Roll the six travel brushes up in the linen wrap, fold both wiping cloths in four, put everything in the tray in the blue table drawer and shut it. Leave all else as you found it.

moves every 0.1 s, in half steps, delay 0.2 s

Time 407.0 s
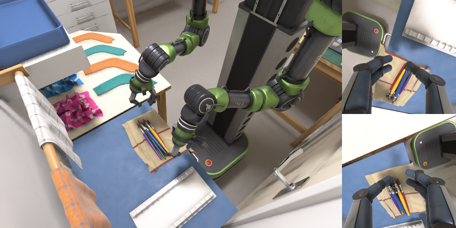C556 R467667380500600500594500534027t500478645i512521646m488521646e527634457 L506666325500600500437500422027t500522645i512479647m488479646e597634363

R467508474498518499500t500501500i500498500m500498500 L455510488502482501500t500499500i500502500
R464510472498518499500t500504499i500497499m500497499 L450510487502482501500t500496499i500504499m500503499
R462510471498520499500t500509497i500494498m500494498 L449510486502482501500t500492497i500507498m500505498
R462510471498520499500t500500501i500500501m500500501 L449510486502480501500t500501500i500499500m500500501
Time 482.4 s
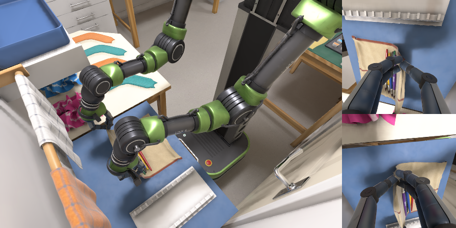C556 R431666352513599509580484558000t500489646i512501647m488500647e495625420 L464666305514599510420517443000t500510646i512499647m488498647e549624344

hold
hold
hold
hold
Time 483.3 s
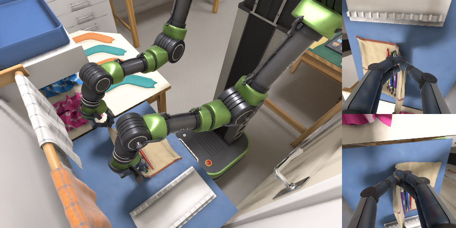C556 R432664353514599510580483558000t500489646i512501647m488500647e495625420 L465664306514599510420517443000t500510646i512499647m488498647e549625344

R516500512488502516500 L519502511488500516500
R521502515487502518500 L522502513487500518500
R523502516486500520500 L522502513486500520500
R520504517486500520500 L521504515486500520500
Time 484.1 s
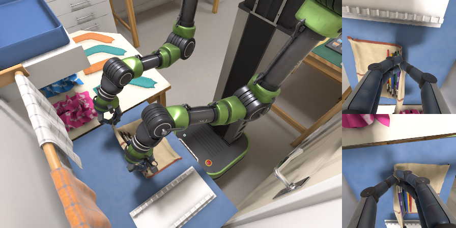C556 R437665357495600496581507558000t500489646i512501647m488500647e507631432 L471665309495600496419493442000t500510646i512499647m488498647e565631352

R518512516487500518500 L521512512487500518500
R518514516488500516500 L518514513488500516500
R518514513488500516500 L518514513488500516500
R516514512491500516500 L516514512490500515500
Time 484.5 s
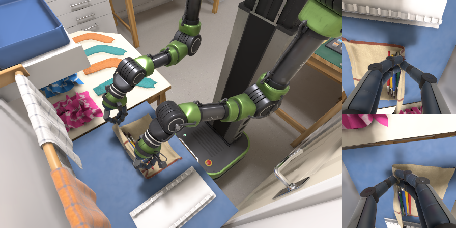C556 R440668359484598488580520557000t500489646i512501647m488500647e515633441 L474667311484598488420480443000t500510646i512499647m488498647e575633356

R516514512490500515500 L517516510490500515500
R515516510490500515500 L517516510490500515500
R514518512491500513500 L516518512491500513500
R514518512491500513500 L515518510491500513500
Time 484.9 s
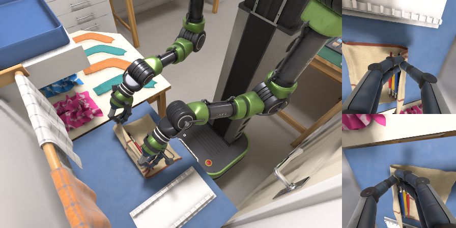C556 R443670360475595482577531555000t500489646i512501647m488500647e521634448 L476670313475595482423469445000t500510646i512499647m488498647e584634359

R514518512492500511500 L513518509492500511500
R513520509492500511500 L514518508492500511500
R513520509493500510500 L514518508493500510500
R511520508493500510500 L513520506493500510500
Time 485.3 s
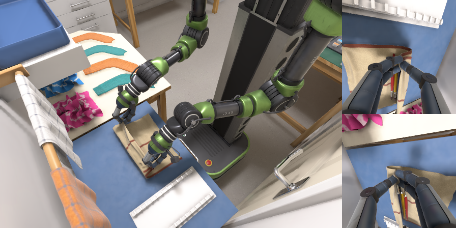C556 R445673362467592476574540553000t500489646i512501647m488500647e525634454 L478673315467592476425460447000t500510646i512499647m488498647e592634362

R511520508494500508500 L511520508494500508500
R510520507494502508500 L510520507494500508500
R510518507495502507500 L510518507495500507500
R507516507497500505500 L509516504
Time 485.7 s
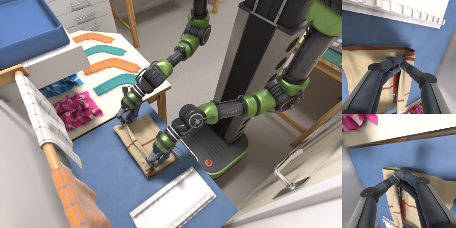C556 R447677363462588472572547551000t500489646i512501647m488500647e529633459 L480677316462588472428453449000t500510646i512499647m488498647e598634363

R505510506 L507510505499500504500
R503504502499500502500
L503502502499500502500
L503500500
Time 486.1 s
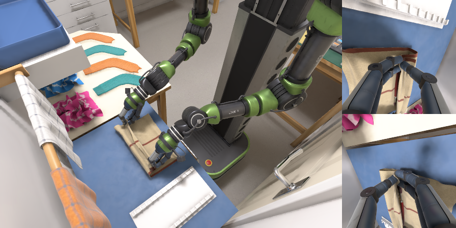C556 R448680364460587471571550551000t500489646i512501647m488500647e530633461 L481680317459587471429450450000t500510646i512499647m488498647e600633364

hold
hold
R502500504t500514493i500490494m500490494 L503498502t500485492i500510494m500511494
Rt500503497i500503498m500504498 Lt500497497i500497498m500498498
R504500505t500490499i500517499m500517500 L505500503t500510499i500483500m500483499
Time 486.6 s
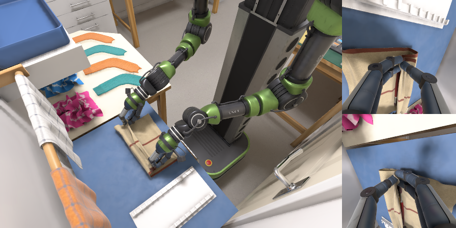C556 R448680364460587471571550550000t500489646i512501647m488500647e530633461 L481680317459587471429450450000t500510646i512499647m488498647e600633364

R505500503t500485500i500518499m500522500 L506500502t500515500i500478500m500482500
R505500503t500485502i500521501m500521501 L505500503t500516501i500479501m500479501
R505500503t500492501i500512501m500512500 L505500503t500508501i500488501m500488501
R505500503m500505500 L505500503i500496500m500494500
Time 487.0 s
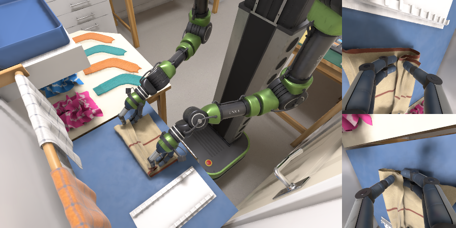C556 R448680364460587471571550550019t500480645i512515646m488516646e530633462 L482680317460587471429450450019t500520645i512483646m488484646e600633364

R505500503m500501500 L505500503m500499500
hold
hold
hold
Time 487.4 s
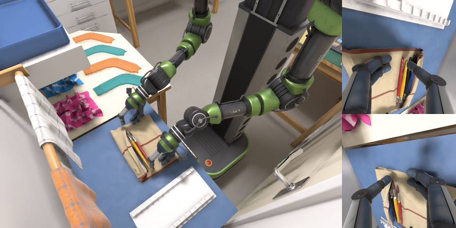C556 R449680365460587471571550550032t500475646i512524647m488524646e530633462 L482680318459587471429450450032t500525646i512476647m488476647e601633364

hold
hold
R502498501
R502494501501500498500 L502494501501500498500
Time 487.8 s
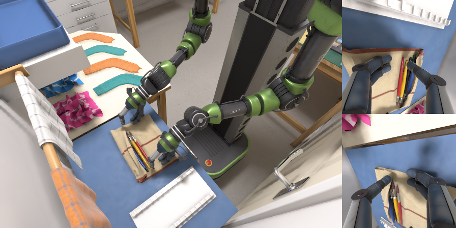C556 R449680365460587471571550550033t500475646i512524647m488524646e530633462 L482680318459587471429450450032t500525646i512477646m488476647e601633364

R502488501503500495500 L502490501503500495500
R502482501506500492500 L503482500507498490500
R502476501509500487500 L501476498509498487500
R499474502513500482500 L501472498513500482500
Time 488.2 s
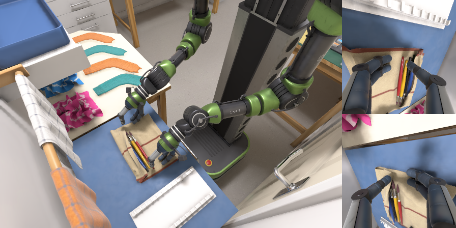C556 R449679365461588472571548551033t500475646i512524647m488524646e530633462 L483679318461588472428452449032t500525646i512477646m488476647e601633364

R497470500515500479500 L498470499515500479500
R494474498517500476500 L497472498517500476500
R493478495517500476500 L495476497517500476500
R493482495519500474500 L493482495519502474500
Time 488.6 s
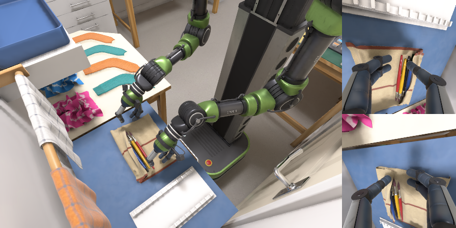C556 R448675365471594480576535554033t500475646i512524647m488524646e528634458 L483675317472594479424465445032t500525646i512477646m488476647e596634363

R492484497519500474500 L493484493519502474500
R491486496519500474500 L491486491519500474500
R489488495519500474500 L491486491519500474500
R489488495519500474500 L491488491519500474500
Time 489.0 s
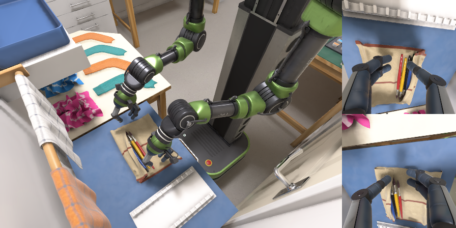C556 R447672365487599491580516557033t500475646i512524647m488524646e522634449 L482672316487599491420484443032t500525646i512477646m488476647e585634360

R490486493517500476500 L493488493517500476500
R491486496517500476500 L492488494517500476500
R491488496516500477500 L492488494515500476500
R494490498513500482500 L493490495513500482500
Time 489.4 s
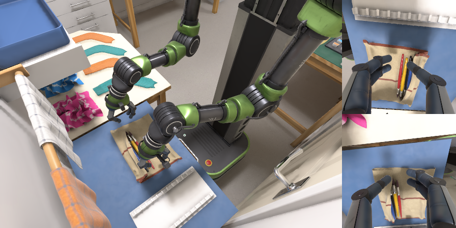C556 R446670364503600502581497558033t500475646i512524647m488524646e513633439 L480670315503600502419503442032t500525646i512477646m488476647e573633355

R497492498509500487500 L498492496509500487500
hold
L502496501
R502498501
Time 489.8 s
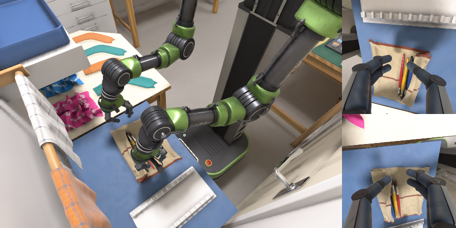C556 R444669363514599510580483557033t500475646i512524647m488524646e506631431 L479668314514599510420517443032t500525646i512477646m488476647e564631351

hold
hold
R501500496501500498500t500496500i500504500m500504500 L498500499501500498500t500504500i500496500m500496500
R503500490t500487500i500513500m500513500 L495500497t500512500i500487500m500488500
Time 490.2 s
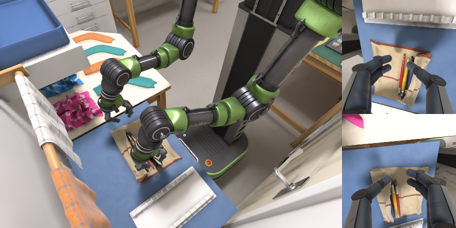C556 R444668363514599510580483557033t500475646i512524647m488524646e506631431 L479668314514599510420517443032t500525646i512477646m488476647e564631351

R503498478503500495500t500487500i500513500m500513500 L492498494503500495500t500513500i500486500m500487500
R504498471505500493500 L490498490503500495500i500490500
R506498465505500493500 L486498488505500493500
R507498463505500493500 L485498487506500492500
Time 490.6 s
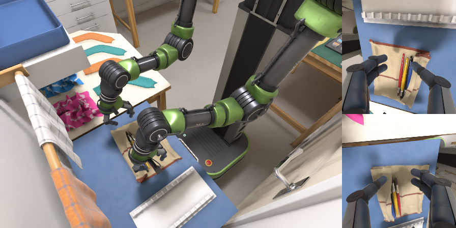C556 R445669361516598512580480557055t500463646i512535647m488535646e505630429 L478668314516598511420520443054t500536646i512465647m488466647e562630350

R507498463506500492500 L484498488506500492500
R505496462506500492500 L484496488506500492500
R505496462504500491500 L484498488506500492500
R505496462504500491500 L484498488506500492500
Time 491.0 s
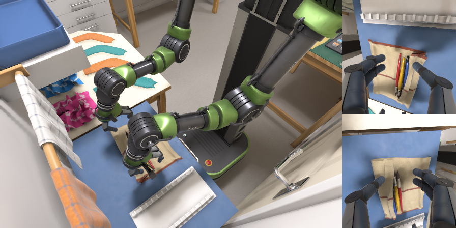C556 R446669354521597515579474556059t500461646i512537647m488537646e501628423 L475668311521597515421526444059t500538646i512463647m488463647e556628347

R505498462506500492500 L484500488506500492500
R503498461506500492500 L485500487504500491500
R506500460505500493500 L485500487503500492500
R505502462505500493500 L484502488505500493500
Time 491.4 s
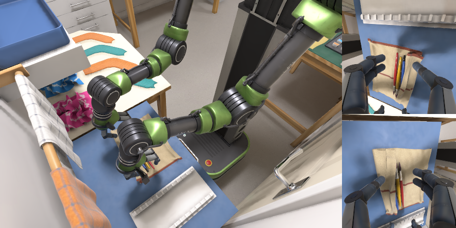C556 R446668347526595519577468555059t500461646i512537647m488537646e497624416 L472668309526595519423532445059t500538646i512463647m488463647e550625344

R507506463505500493500 L484506488505500493500
R504510463505500493500 L484508488505500493500
R504514466505500493500 L485514490505500493500
R503518468503500495500 L485516490503500495500
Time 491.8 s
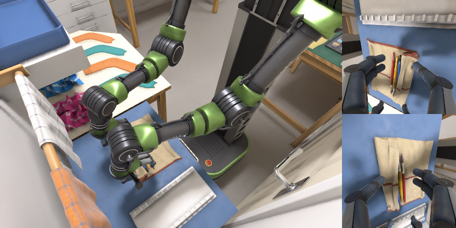C556 R447669339531592523575462554059t500461646i512537647m488537646e493618407 L469670306531592522425538446059t500538646i512463647m488463647e543621340

R504524473502500497500 L487522491503500495500
R505528479501500496500 L487526494
R505530486 L492530497
R503530495 L498530499500500500500
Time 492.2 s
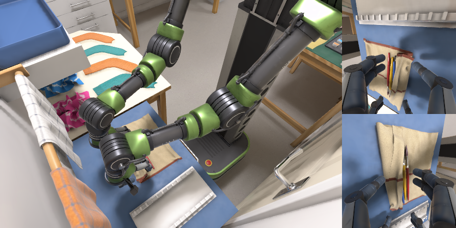C556 R448673334533591525574459553059t500461646i512537647m488537646e491615402 L466673304534591524426542447059t500538646i512463647m488463647e539618338

R504524501 L503526502
R503516502 L503518502
R503508502
hold
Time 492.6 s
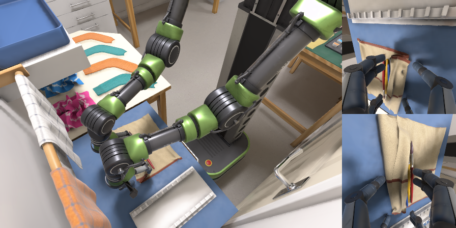C556 R448678332535591525573458553059t500461646i512537647m488537646e490613400 L466678304535591524426542447059t500538646i512463647m488463647e538617337

L502500501
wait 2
L503500502
R503500502 L505502503
R507500505 L508502506t500501500
R508500506 L510504507
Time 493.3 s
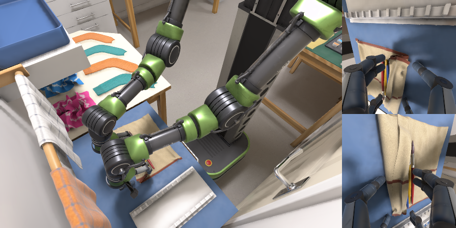C556 R449679332534591524574458553059t500461646i512537647m488537646e490613400 L466679304534591524426542447058t500538646i512463647m488463647e538617337

R509500509 L513504509t500502500
R509500509 L514504512
R510500507 L514504512
R510500507 L515504510t500501500
